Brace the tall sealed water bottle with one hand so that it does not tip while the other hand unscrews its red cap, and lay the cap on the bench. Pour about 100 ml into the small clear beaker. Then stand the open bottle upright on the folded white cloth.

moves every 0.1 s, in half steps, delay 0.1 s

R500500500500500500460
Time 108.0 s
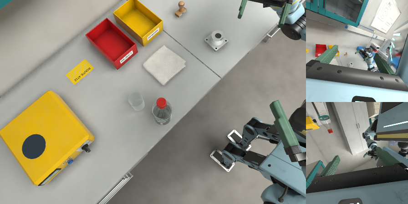C573 R574632350462507408592494462110e643687384 L559581273481508598596482520110e533623168

R498498492504496497460 L487504502
R495496479507490495464 L467512507497502501500
R490496467512484491500 L443524513495502502500
R487496457515482485500 L423534515494502503500
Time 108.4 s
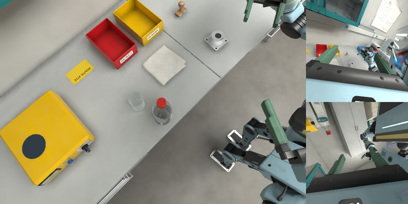C573 R573632347467511406594493466069e641685385 L554582274482509598597482519110e531625170

R486496449521480482500 L414544517493502505500
R488498450524480481500 L412552516491502504500
R490502451525482479500 L415560513492504502500
R491506454526486478500 L422568510492504502500
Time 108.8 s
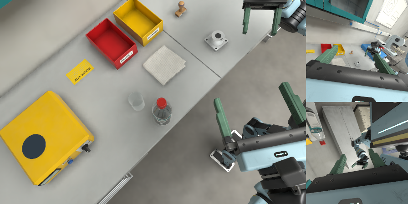C573 R570631336484529406596484479068e631675385 L536593277484514598597487518110e518640179

R491510459528490477500 L427574508491502504500
R492512464530492478500 L433578507491500504500
R492514468529496479500e482436504 L437584502491502504500
R492516473529500479500e486436504 L444590499491502504500
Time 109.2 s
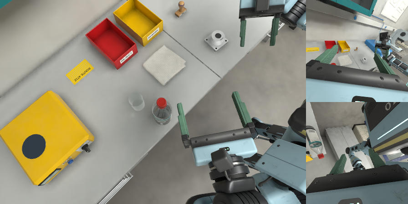C573 R568634327498550414594472481068e623663384 L520609279486520597598490516110e511664194

R493518480531502480500e487438502 L449592497492502502500
R492520482531504480500e488436501 L454596496492502502500
R491518486531508480500e490440497 L458598493492502502500
R491518491532512483500e495436497 L463598493492502502500
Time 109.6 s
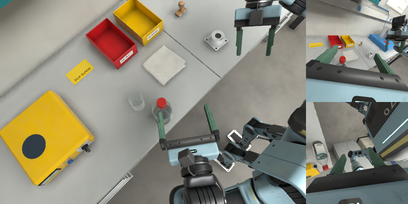C573 R566638323506568427588463472068e620649385 L510630278488525596599494514110e518687203

R490520497531514485500e497438496 L468598492492502502500
R490518501531514485500 L471600491494502503500
R489516503530516487500e495446488 L473602490494502503500
R487516507531520489500e500440491 L477604488492502502500
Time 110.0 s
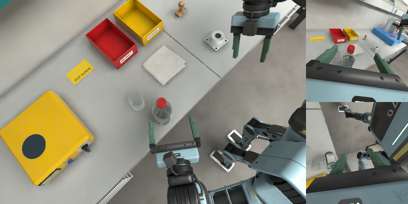C573 R564642322509583444580461454068e619637383 L503651277489529595599496512110e532704206

R487510511530520491500e501446489 L480600487494502503500
R489510512527520492500 L483598486494502503500
R492506511523518494500 L488582489
R493506512519516494500 L491566491495500502500
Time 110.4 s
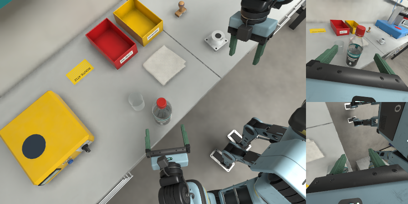C573 R562644324508592462568467435068e619625380 L499673274490533594599499511110e548715206

R495502509511510497500e505476496 L494542494
R498502504504504500500
R500500500
L500498500
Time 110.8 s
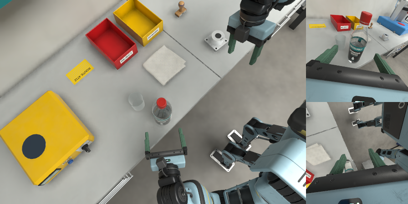C573 R561645326507594468564471429068e619621379 L498680273490534593599500511110e554718206

hold
R500500500503526490500 L499508515
R500500500506568476500 L497520539
R500500500508596468500 L497532564
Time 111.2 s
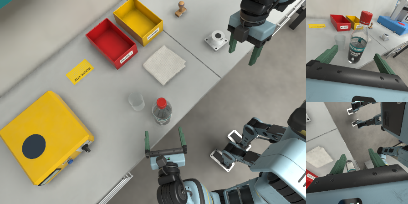C573 R561645325507595468551469420068e619620379 L497681275490534593599500511110e554718206

R501500503509602466500 L496544582
R499500502509602466500 L496544587
R500500500507604465500 L496540580500500500486e508512548
R500500500508604464500 L494530565
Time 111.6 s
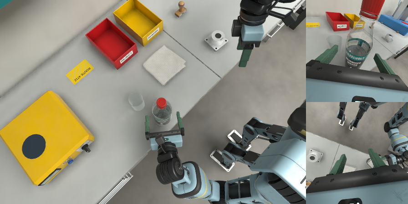C573 R561645326507595468473471408068e622614379 L497690292490534593599500511110e555721213

R500500500510602465500 L497520548500500500462
R500500500509602466500 L499512527
R501500498509604466500e517458486 L499504511
R500500500507578474500
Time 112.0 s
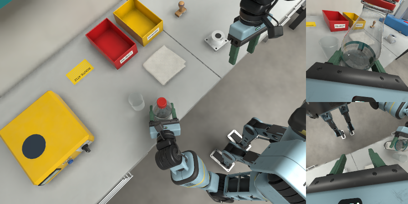C573 R561645326507594468411491454068e624607377 L496694301490534593599500510071e556722220

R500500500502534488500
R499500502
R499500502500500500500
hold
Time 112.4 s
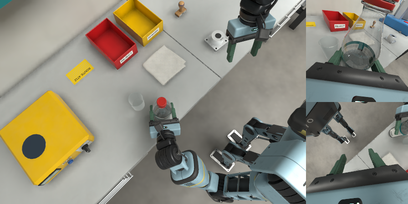C573 R561645326507594468402500478068e626603375 L496694301490534593599500510071e555722220

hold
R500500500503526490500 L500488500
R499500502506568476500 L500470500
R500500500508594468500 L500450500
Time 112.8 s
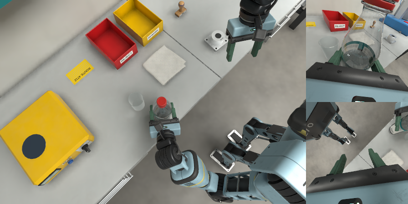C573 R561645326508594468400506493068e626602375 L496693301490534593599500511071e555722220

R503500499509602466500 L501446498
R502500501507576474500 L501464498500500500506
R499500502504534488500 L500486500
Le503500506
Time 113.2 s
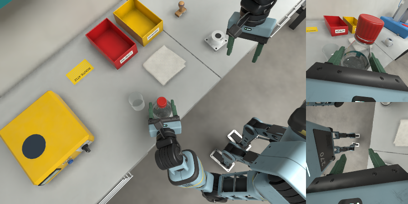C573 R561645326507594468418524551068e628595371 L496684301490534593599500511072e548719221

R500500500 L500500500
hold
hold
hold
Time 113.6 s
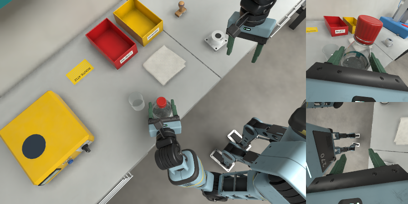C573 R561645326507595468418524552068e628595371 L496684301490534593599500511074e548719222

hold
L500500500500500500517
hold
hold
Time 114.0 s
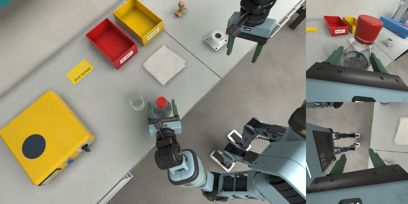C573 R561645326507595468418524552068e628595371 L496684301490534593599500511086e548719222

hold
hold
L502514501
L501534503
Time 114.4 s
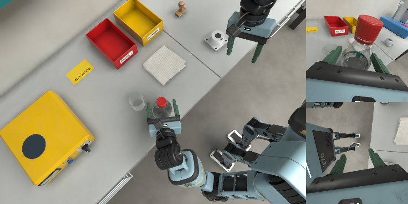C573 R561645326507595468418524552068e628595371 L496684301490534593599500511088e548719222

L500546504
L500548504
L501536503
hold
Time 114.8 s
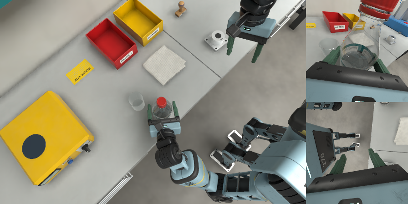C573 R561645326507595468418524552068e628595371 L496693302490534593599500511088e554721220

hold
L500500500500500500480
hold
hold
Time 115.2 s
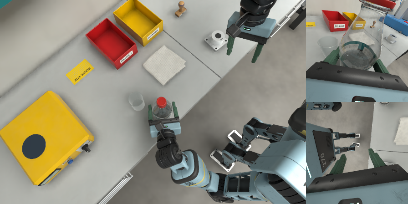C573 R561645326507595468418524552068e628595371 L496694302490534593599500511078e556722220

hold
hold
hold
L502480501e488498509
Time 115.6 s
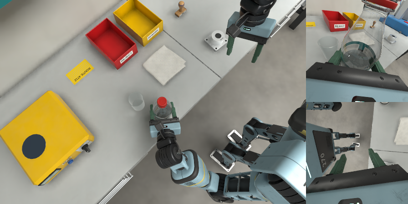C573 R561645326507595468418524552068e628595371 L496694302490534594599500511070e556722220

L500458500e474492511
L500446500e466488509
L501450498e468486505
L501468498
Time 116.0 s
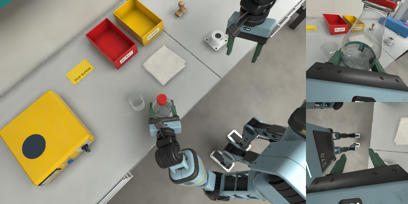C573 R561645326507595468418524552068e628595371 L496686302490534593599500511070e551720222

hold
hold
hold
R500500504504504500500 L516498517500502500500
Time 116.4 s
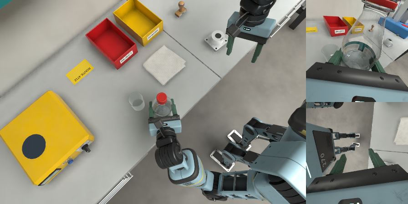C573 R561645326507595468418524552068e628595371 L496684302490534593599500511070e549719222

R498500508509508500500 L533498536
R495500513513512500500 L548498553500504500500
R493498517516516500500 L561498565500506500500e516510538
R492498519519518499500 L567498573500506500500e519512549
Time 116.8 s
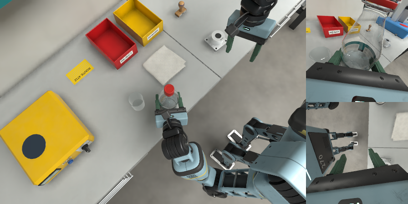C573 R560645328505597475422520559068e629593369 L504684311492534594600500508070e550720225

R493498521521520500500 L568496576500506500500e519510549
R493498521521520502500 L571496575500508500500e519506549
R493496521520518504500 L571496575500508500500e521504550
R490500519517518502500 L571500575500506500500e524504552
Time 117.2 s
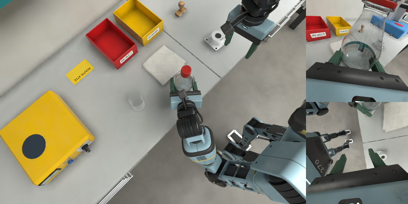C573 R558644332502599489432509572068e629588364 L519684327497534594600500503070e554722236

R481504519515516501500 L569502574500506500500e524504552
R468512517512512502500 L560510566500506500500e528504540
R459518512508506502500 L547520552500506500500e531504526
R450526509 L532534533e532506504
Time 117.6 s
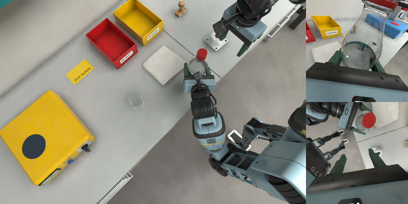C573 R553646336500600499440501580068e627586360 L533685342501534594600500499070e560723246

R446530507 L518542517
R452526504 L506538506
R466518504 L502528501
R483510502 L501514498
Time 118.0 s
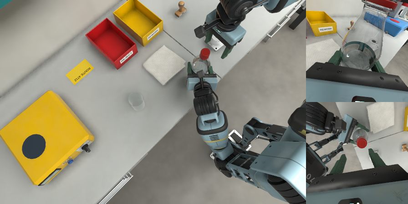C573 R542651338501600500440501580068e618593356 L536694346502534594600500498070e566725245

hold
R500500500
hold
hold
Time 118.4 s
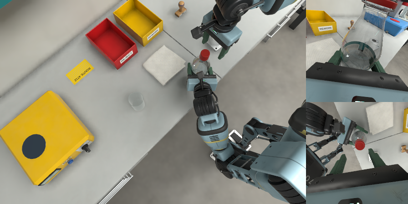C573 R541652338500600500440500580068e616594355 L537694346502534594600500498070e567725244

Re499506506
Re497514514
R500500500500502500488e495520518
R491506500500504500500e491520509
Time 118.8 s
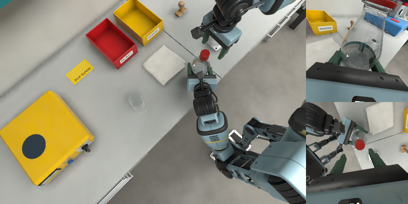C573 R541652338500600500440500580068e615596357 L537694346502534594600500498070e567725244

R479520500500508500500
R475530500500510500500
R477540501500510500500
R486538501
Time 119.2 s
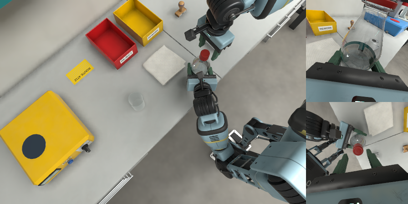C573 R537657338500600500445501584056e612600357 L537694346502534594600500498070e567725244

R493532501
R500518500e499498497
hold
R500500500
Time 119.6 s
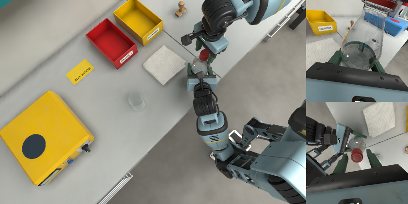C573 R536663338500600500446500584056e610603357 L537694346502534594600500498070e567725244

R500500500500502500472
R500500500
hold
hold
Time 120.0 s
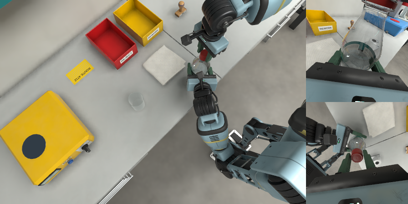C573 R536663338500600500447500585034e610603356 L537694346502534594600500498070e567725244

hold
R499500502500472500500
R500498500500428500495
R500498500500396500500
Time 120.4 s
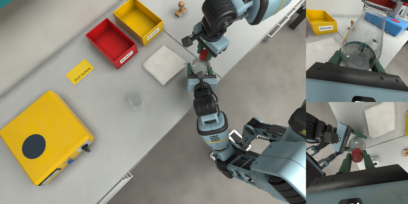C573 R536663338500600500436500577033e610603357 L536694346501534594600500499070e567725244

R500498500500386500500
R499498502498386499500
R499498502498390499500
R499498502498392499500
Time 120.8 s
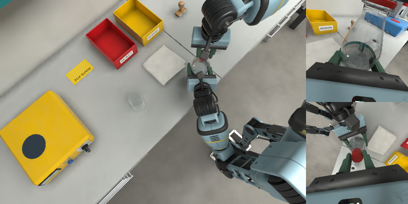C573 R536663338500600500400500504033e609607359 L536694346501534594600499499070e567725244

R500498500498390499500
R498500499498390499500
R498500499498392499500
R498500499498392499500
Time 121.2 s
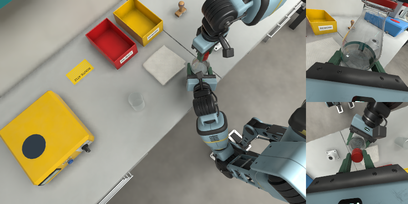C573 R536662338500600500428500430033e609611362 L536694346502534594600499498070e567725244

R498500499498390499500
R498500499498390499500e496510503
R498500499498390499500
R498500499498390499500 L504502500498502504500
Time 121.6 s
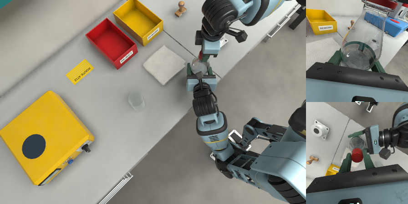C573 R536662339500600500502500400033e608614363 L536694346502534594600498498071e567725244

R498500499498392499500
R498500499500392500500
R499500497500390500500
R499500497500390500500
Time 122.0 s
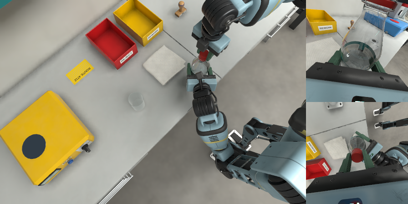C573 R536662339500600500574500433033e608617364 L536694345502534594600499498071e567725244

R499498497500390500500
R499498497500390500500
R499498497500390500500 L501502503
R499498497500390500500
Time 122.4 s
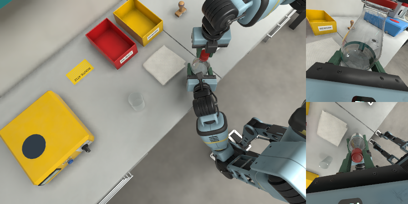C573 R536662339500600500600500508033e607620365 L537694345502533594600499498070e567725244

R499498497500392500500
R499498497500392500500
R499498497500390500500
R499500497500390500500
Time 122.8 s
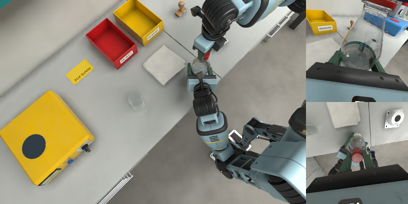C573 R536662339500600500562500578033e606622365 L537694345502534594600500498070e567725244

R499500497498392499500
R499492497498418499500
R499480497500462500500
R500470500
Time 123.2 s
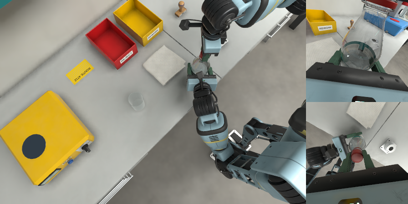C573 R535660338500600500501500600033e606623365 L537694346502534594600500498070e567725244

R500468500
R500476500
hold
hold
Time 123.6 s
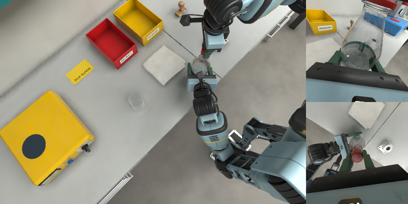C573 R536655338500600500499500600033e606620363 L537694346502534594600500498070e567725244

R500500504
R501502523500506500500
R499506547500512500500
R500512571500518500500
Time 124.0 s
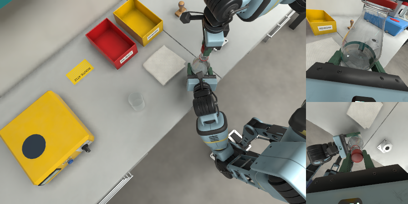C573 R536655342500600500502500600033e606620364 L537694346502534594600500498070e567725244

R500518584500520500500
R501536582500522500500
R502554572500520500500e515522531
R502576556501518498500
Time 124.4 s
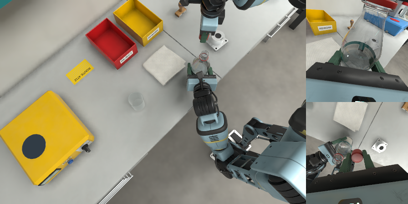C573 R536661359500600499517501598033e610623370 L537694346502534594600500498070e567725244

R501590544500518500500
R500598538502518501500
R501600537500516500500
R500600534500516500500
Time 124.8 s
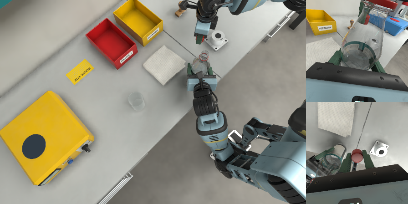C573 R536681369500600500531500595033e612632376 L537694346502534594600500498070e567725244

R501600532500516500500
R501602528502512501500
R500600521501508503500 L500498500
R501592512499506502500 L500480500
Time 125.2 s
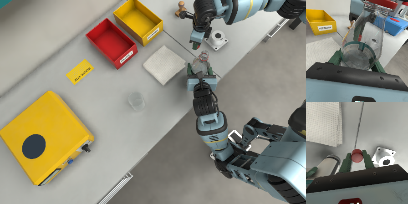C573 R536703375500600500540500592033e613644378 L537694346502534594600500498070e567725244

R500578504 L500458500
R500556500 L500444500
R501536498 L502448501
R500516500 L502466501
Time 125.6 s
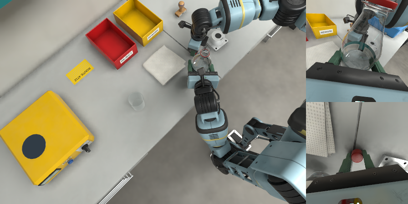C573 R536718376500600500542500591033e613653377 L536686346502535594600500498070e563724248

hold
hold
hold
hold
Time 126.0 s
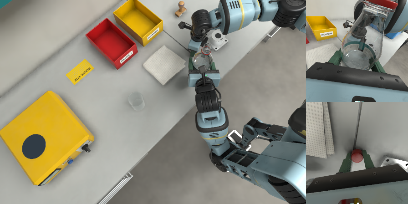C573 R536719376500600500542500591033e613654377 L537684346502534594600500498070e561723251

R501504498500500500523 L483486493499500506500e488494505
R501500498 L463472485498498512500e467488507
R502484501 L444460477494496519500
R504464500501500503500 L434456471494496524500
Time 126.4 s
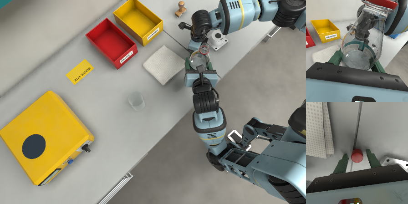C573 R537719376500600500542500591056e613654377 L531680344499536593600506498070e558721251

R512446499501500510500 L422450467493496530500
R522442498501500514500 L413452462492496532500e420462489
R532442499500500521500 L407456461491496534500e426462481
R538446498501500528500 L404466459490496535500e436464472
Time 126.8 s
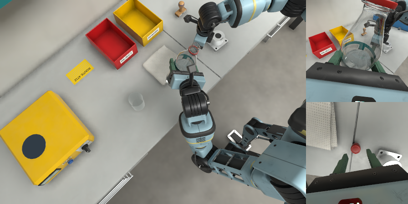C573 R540708376491600501542503591056e619649383 L514670336488540591596528500070e541714250

R542448498502500530500 L402476458490494535500
R543450496502500530500 L404484459490494535500
R543452496500500530500 L402494458491494538500
R540454497500500530500 L402502458491494538500e478484452
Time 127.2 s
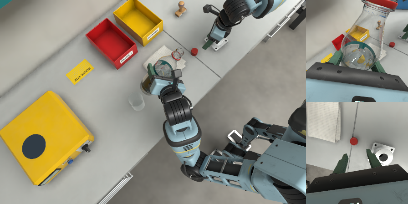C573 R549696375469595503540511591056e637644395 L492666328474541587585553501070e528707242

R533462497500498525500 L405516458490494535500e489492453
R524470497499498518500 L405524458490494535500e493494451
R513486498500500509500 L404536459490494535500e499498452
L406542460490494535500e504500454
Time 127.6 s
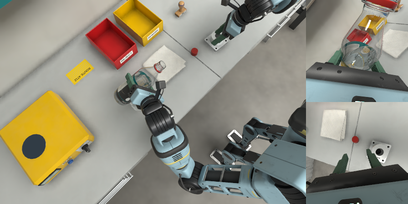C573 R555689375453588503538517591056e652643401 L471670319459538583567574499070e525704232

L410550460491494534500e508502459
L415556463492494532500e508504464
R503500499 L419562465490494531500e510504469
L423566465491496529500e509502475
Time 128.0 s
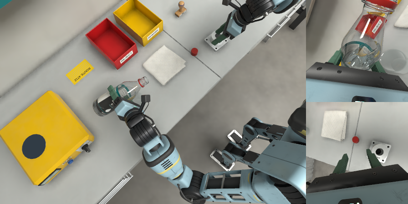C573 R555689375453588503538517591056e653643401 L451681312448531579547588496070e526704223

L429562468492496527500
L438560471494496524500
L454550480494496519500
L467538485495496513500
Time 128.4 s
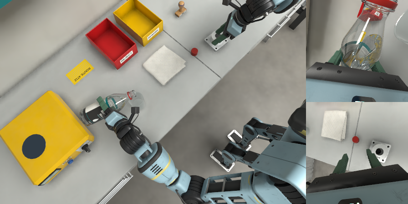C573 R555689375453588503538517591056e653643401 L436694305441525577530595492070e527704218

L482520490498498508500
hold
hold
hold
